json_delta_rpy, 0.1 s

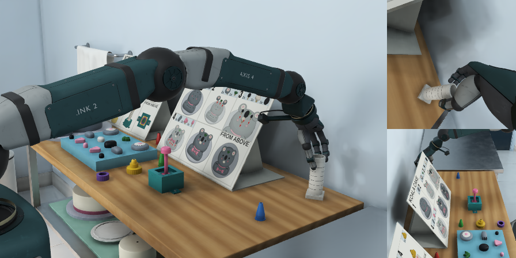R 862 -68 898, 9 -28 -96, 96 29 1, 48, tips 15 15 125, 21 78 125, 4 78 125. Base. Camera -116 -687 1285, 64 72 -27, 75 -66 1

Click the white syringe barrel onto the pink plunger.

{"arm": {"position": {"x": -0.8, "y": 0.3, "z": -10.2}, "rotation": {"roll": 1.7, "pitch": 0.5, "yaw": -2.0}}}
